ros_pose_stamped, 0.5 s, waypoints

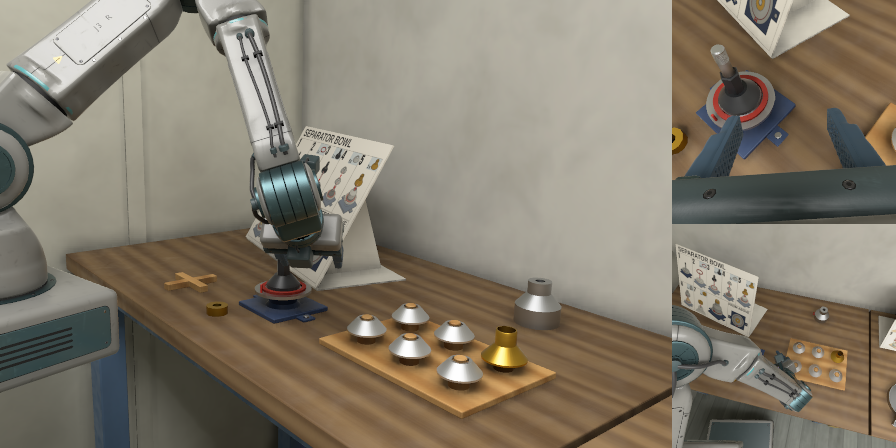R 455 -210 915, 69 42 -59, 53 -85 2, 72. Base. Camera -319 -883 1201, 76 61 -22, 63 -77 3
pose: {position: {x: 0.4546, y: -0.2103, z: 0.9147}, orientation: {x: -0.857, y: -0.251, z: -0.435, w: 0.118}}
gripper: {position: 0.0723}
base: {forward: 0.0000, left: 0.0000, turn_left: 0.000}

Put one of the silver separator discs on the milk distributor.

pose: {position: {x: 0.4373, y: -0.2950, z: 0.8941}, orientation: {x: -0.900, y: -0.099, z: -0.422, w: 0.039}}
base: {forward: 0.0001, left: 0.0000, turn_left: 0.000}
